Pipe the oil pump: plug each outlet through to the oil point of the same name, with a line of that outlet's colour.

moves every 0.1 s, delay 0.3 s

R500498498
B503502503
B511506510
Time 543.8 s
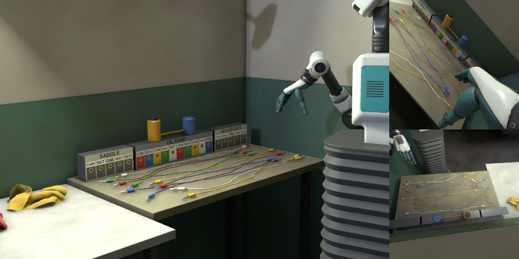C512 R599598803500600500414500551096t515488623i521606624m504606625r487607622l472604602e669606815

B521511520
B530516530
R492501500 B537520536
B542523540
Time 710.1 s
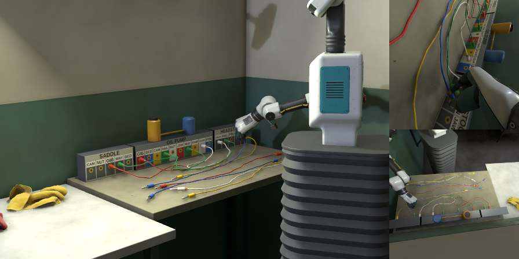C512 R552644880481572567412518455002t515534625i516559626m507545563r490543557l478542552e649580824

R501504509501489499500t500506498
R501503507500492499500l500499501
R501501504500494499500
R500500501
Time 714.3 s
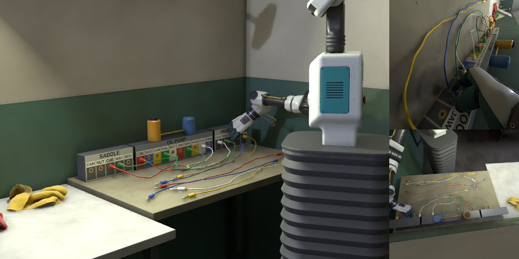C512 R547647896463574557432520430000t516539623i516560627m507545563r490543556l478542551e622593822

hold
R498497501502502501500
R500498496
R500498495501502501500
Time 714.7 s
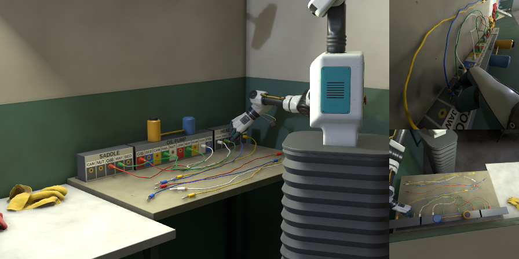C512 R546647896463574557432521429000t517540622i516561626m507545563r490543556l478542551e621593822

R500498495t504529485i507463481
Rt502511496i502487496
R499497497t501499500i500502500
Rt501498499i500504500
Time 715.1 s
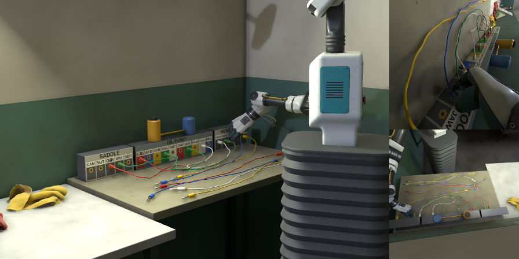C512 R547647896464573558431521431000t515539623i516560626m507545563r490543556l478542551e625593822

Rt501497499i500506500
R500498498t500493500i499507499m500498503r500498504l501498502
Rt500492501i499504499m500499504r500499504l500499503
R501497498t499494501i499501499m499500507r500498507l501498506
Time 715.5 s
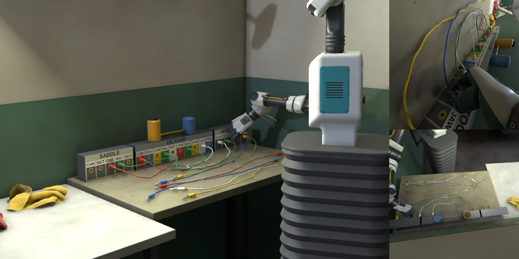C512 R546647895464573558431521431004t515535623i516562626m507545563r490543556l478542551e626593822

R504493495500504501500t500498501i500499500m499500506l500500504
R508490492500508501500t500500501r500500504
R511489489500513501500m500500502r500500502l500500502
R511488488499517501500i500499500m500500502r500500502
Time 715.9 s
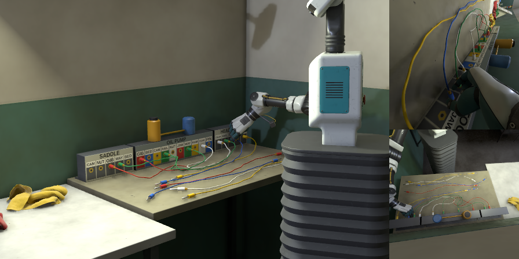C512 R546647895464573559430521431013t515527624i515567625m506544568r490541561l478540555e629593822

R510490488499518502500m500500502
R508492489499518502500m500500502r500500502l500500501
R508494489499518502500m500500502
R508494489499518502500l501500501
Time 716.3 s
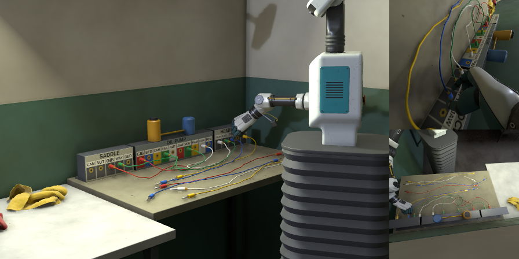C512 R551643891476573564417519447012t515528625i515567626m506544572r490541565l478540558e643586824

R508495489499518503500
R508495490499518503500m500500501l501499501
R509495491500519502500
R508495491500519502500
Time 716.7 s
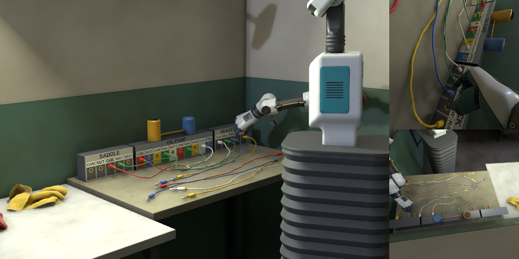C512 R555641887491573568406516470012t515528625i515566626m506544574r490541566l478540559e649581824

R509497491500519503500
R509498491500519502500
R510498491500519502500
R509497491501519502500
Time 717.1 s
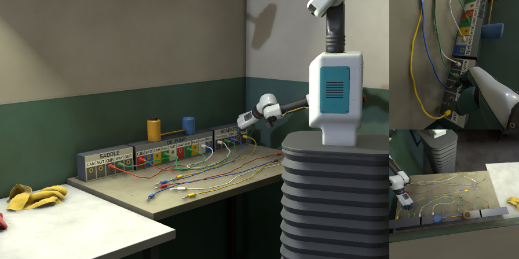C512 R559640884507573568401513497012t515528625i515566626m506544574r490541566l479539560e651581823

R510498491501519502500
R509499491501519502500
R510499492501519501500
R510499491501519501500
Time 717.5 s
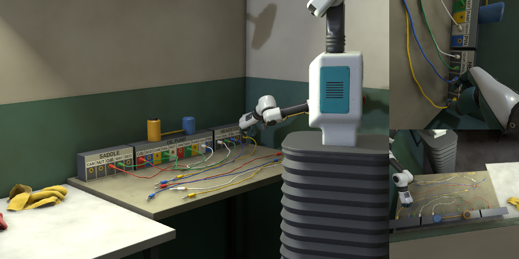C512 R564639880523573564404509525012t515528625i515566626m506544574r490541566l479539560e651590819

R510499490501519501500
R511499490502518501500
R512500490502518501500
R513501490502519501500
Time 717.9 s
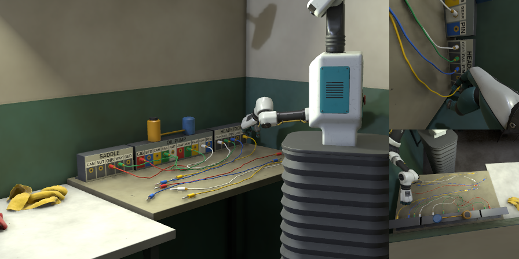C512 R569640876538574556414506551012t515528625i515566626m506544574r490541566l479539560e647603812

R514501489502519501500
R515501488501519501500
R517502487501519501500
R520503484502518500500
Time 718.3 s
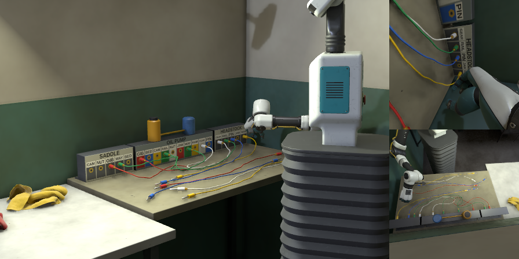C512 R575640872551573545431503573012t515528625i515566626m506544574r490541566l479539560e642611806

R527505477502513500500
R533507472501507500500
R531507473500503500500
R524505478
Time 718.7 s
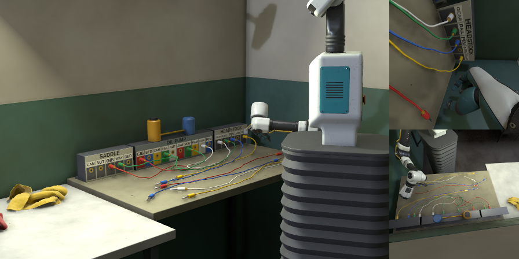C512 R583642865560573532453500588012t515528625i515566626m506544574r490541566l479539560e643615802

R513502487
hold
hold
hold
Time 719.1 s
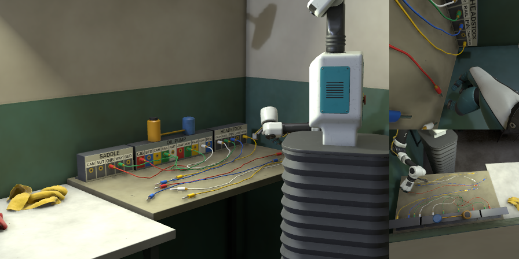C512 R594645856561573530456499590012t515528625i515566626m506544574r490541566l479539560e654610802

hold
hold
hold
R498499499
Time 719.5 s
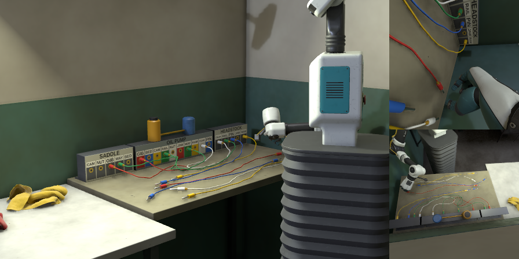C512 R595645855561573530456500590012t515528625i515566626m506544574r490541566l479539560e655609802

hold
hold
hold
R498503503
R497508508
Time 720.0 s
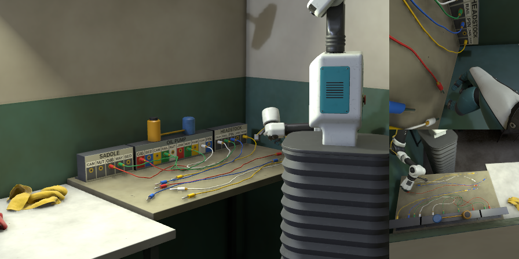C512 R595645855561573530456500590012t515528625i515566626m506544574r490541566l479539560e655610802

R496516510500499499500
R495522510
R496521506
R498516502
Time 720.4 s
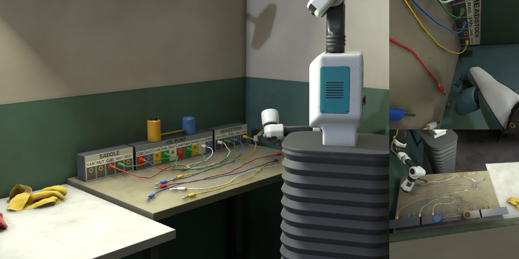C512 R594649858561573530456500590012t515528625i515566626m506544574r490541566l479539560e652612800

R499510500
R499506500t500505500i500495500
R500503500
R500503499t501506500i501495500
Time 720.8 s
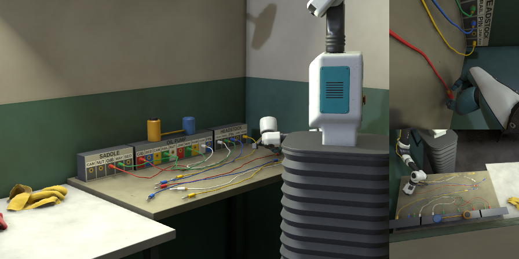C512 R593657860562573530456500590012t515528625i515566625m506544574r490541566l479539560e649617796

Rt501506500i501493500
Rt501506500
R501502498t501506500i501492500
Rt500506500i501490499
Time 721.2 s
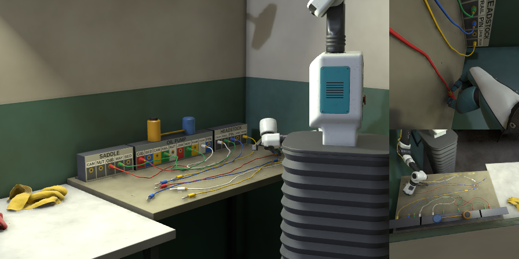C512 R593657860561573531455499589006t514532625i515564626m506544574r490541566l479539560e649618795

R501501498499500500500t501504498i502491497r500500499
Rt501508497i502487496m500500498r500500498l500501498
Rt502512495i503484494m500500497r500500497l501500497
Rr500500497
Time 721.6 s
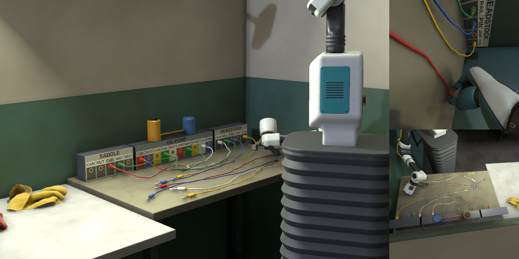C512 R593657860561573532455499589001t514536625i515561627m506544574r490541566l479539560e649618795

R501501498t501513496i503484495m500500497r500500497l501500497
Rm500500497r500500497
Rt501512496m500500497r500500497l500500498
Rm500500497r500500497l500500498
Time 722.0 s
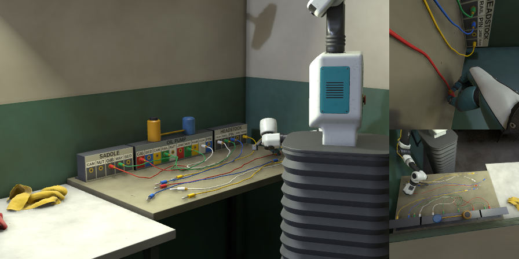C512 R593657860561573532455499589001t515537624i515560627m506544571r490540563l479539557e649617795

hold
Rm500500497r500501497l500501498
R498497497
R495492495
R488484492t501511497i502486496m500500497r500501498l500501498
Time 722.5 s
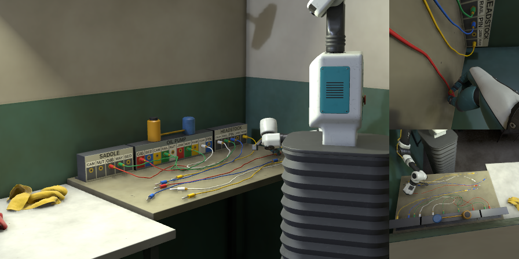C512 R593657860561573532455499589001t515537624i516561627m506544568r490540560l479539554e649617795

R481477492t501507498i501490497l500501499
R470472497t501506498i501492497m500500499r499501500l500501500
R461472505500499500500t501508498m500500501
R462479512499496499500m500500502r500500502l500500502
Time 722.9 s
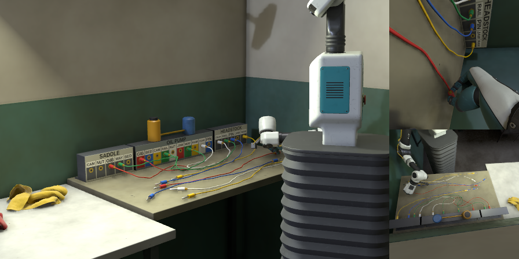C512 R590653858561573531455500589001t515536625i516560627m507544565r490542557l479541552e645619795

R470488516498491499500m500500502
R480494514498486499500
R488497510498483498500i501491498
R492499508497481498500i500492498
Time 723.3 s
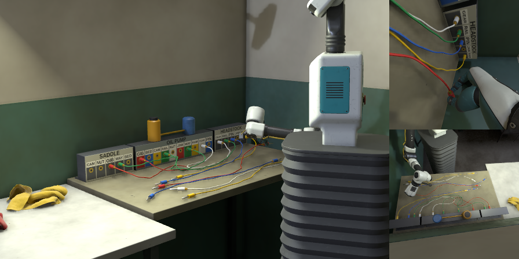C512 R575643861560573532452501588001t515535625i516560626m507544565r490542558l478541553e629622795

R493499507497481498500i501491498
R494498507498481498500
R494499507498482498500
R494499508497481497500
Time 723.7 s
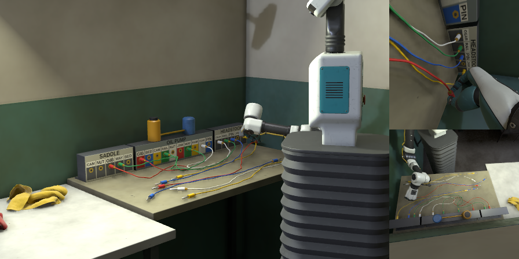C512 R569643866554573542434506575001t515535625i516560627m507544566r490542559l478541553e632620798

R495500508497481497500
R496499507498482497500t501509497i501491497
R496500507499482497500t501510497i501489497m500500499
R496500508499481497500t501509497i501491497r500500499l501500499
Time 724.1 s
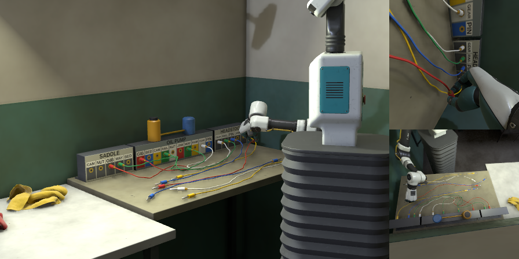C512 R566643871543573554415512551001t515535625i516560627m507544566r490542559l478541553e641611807

R497500508499481497500
R497500508499482497500t501510497i501490497
R497500508499482496500t502511497i502489497
R498500509500481496500t501508498i501492498
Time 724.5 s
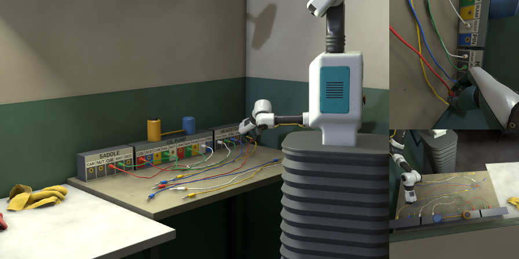C512 R564644875530572563405518525001t515535625i516560626m507544565r490542558l479541553e648600814

R498500509500482497500
R498500510500482497500t500509497i501490497
R499500511500482496500t500508498i501492498m500500501r499500501l500500501
R499500510501481496500
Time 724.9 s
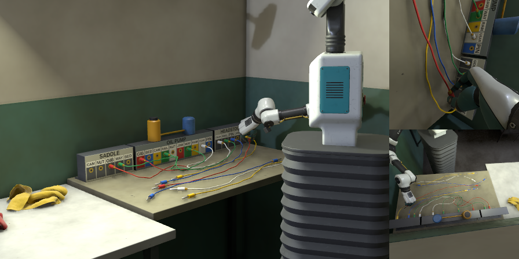C512 R562645879516571569403523498001t516535625i515560627m507544565r490542558l479541553e651588820

R499500510501481497500
R500500512501482497500
R501501513501482496500
R501501514502482496500
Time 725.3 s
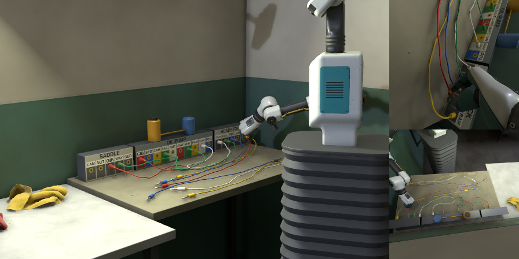C512 R561646884501570571408529472001t515536625i515560627m507544566r490542559l478541553e651581823

R501501513502482496500
R501500512502484497500
R501500510502487498500
R501500507501491499500
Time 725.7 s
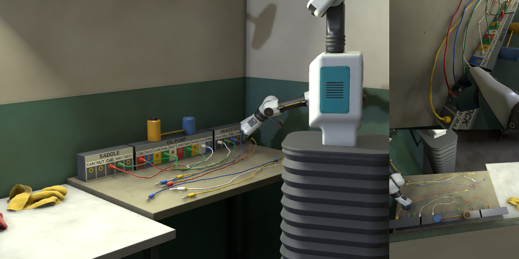C512 R561647891485569571420534450001t515536625i515560627m507544566r490542559l478541553e647581824

R501499504501494499500
R501498502
hold
hold
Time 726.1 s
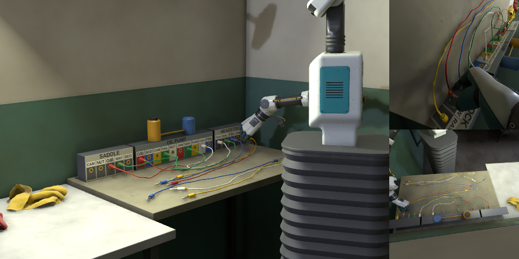C512 R561647895475568569430537438001t515536625i515560627m507544566r490542559l478541553e643584824

R501498498
hold
R500498500500499500500
R500497502500497499500
R499497502499496499500
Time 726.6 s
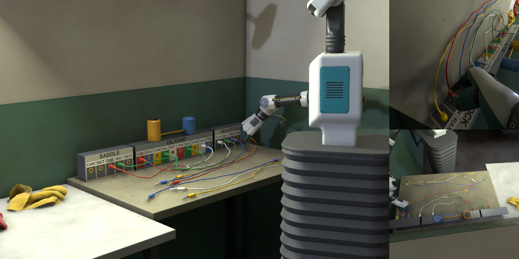C512 R561647896474568569432538437001t515536625i515560627m507544566r490542559l478541553e643584824

R497497502
R497498501
R497498501
R497497502
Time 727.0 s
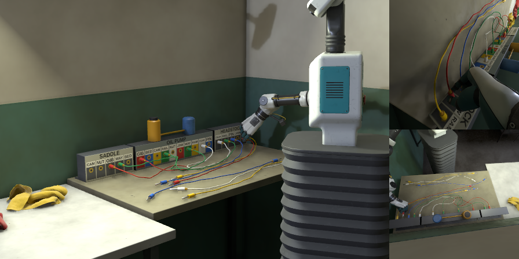C512 R560647897472569567435538434001t515536625i515560627m507544566r490542559l478541553e640586824

R497497502
R498498501
hold
hold
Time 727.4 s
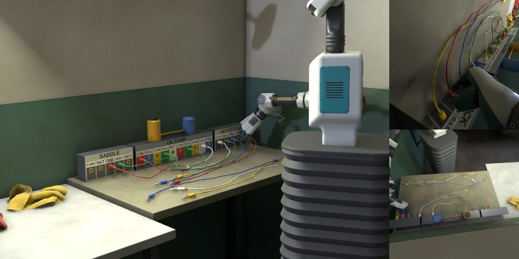C512 R559647898472569567435537434001t515536625i515560627m507544566r490542559l478541553e637588824

hold
hold
Rt499507498i502491497m500500501
R502497499
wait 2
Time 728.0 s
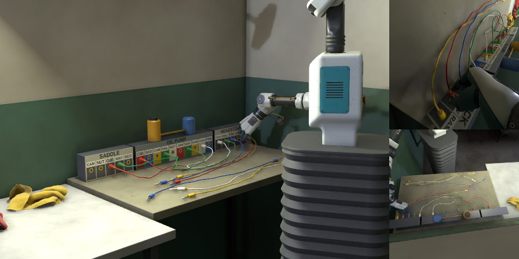C512 R559647899472569567435537434001t515536625i515560627m507544566r490542559l478541553e637589824

hold
hold
Rt501512496i502486496r500500501l501499501
R500497499t501519493i503480492m500500499r501500500l500499500
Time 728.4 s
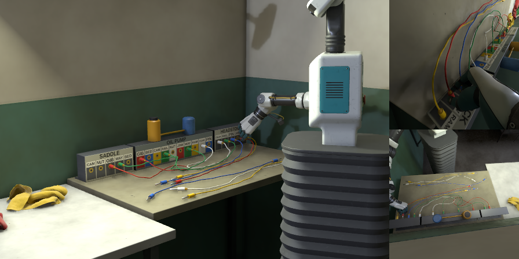C512 R559647899472569567435538434001t515536625i516560626m507544567r490542559l478541553e637588824

R499497500t502523491i504476490m500500498r500501498l500500499
R497497502m500500497l500501498
R496497504500499500500
R495497506t503523491m500501498r500501498l500501498
R494497507t503527488i505472487
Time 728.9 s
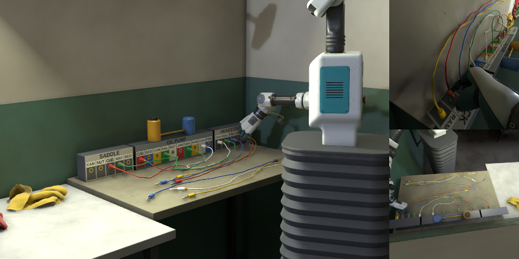C512 R558647899472569567435537434000t514536625i515559626m507544566r490542558l478541553e635589824

R494496507t503531485i507468484
R496496507501500500500t503534483i507464481m500500499
R496496507t503537480i508460477
R495495508t504540477i510456473
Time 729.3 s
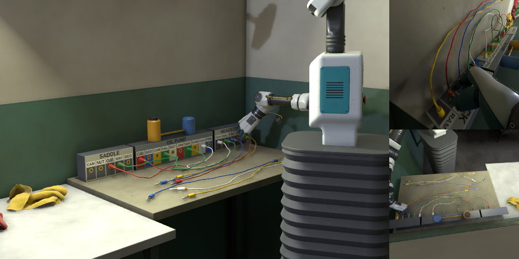C512 R556647901472570566435537433000t516537624i516560626m507545564r490543556l478542551e629591823

R495495508t504541475i509455470
R495496507501500500500t504540476i510454470
R496496505i510452469
R496496505t504537478
